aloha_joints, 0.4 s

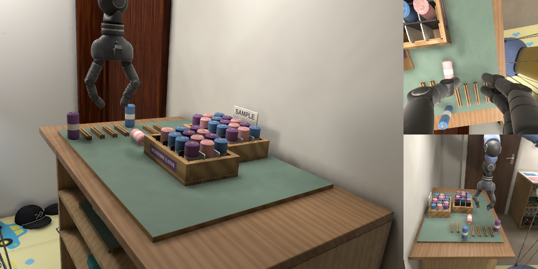R joints 111 9 -116 126 -60 4 18, 513 67 145, 0 0 -100, -100 -9 0, 44, tips 0 -34 177, 15 32 178, -15 33 178. Torso joints 717. Base. Camera 479 -918 339, 29 92 -28, 96 -28 8
[1.940, 0.163, -2.028, 2.204, -1.050, 0.076, 0.312, 0.29, 0.000, -0.034, 0.177, 0.015, 0.032, 0.178, -0.015, 0.033, 0.178, 0.717, 0.000, 0.000, 0.000]

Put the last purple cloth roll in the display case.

[1.927, 0.021, -1.964, 2.271, -1.057, 0.046, 0.508, 0.29, 0.000, -0.034, 0.177, 0.015, 0.032, 0.178, -0.015, 0.033, 0.178, 0.716, 0.000, 0.000, 0.000]
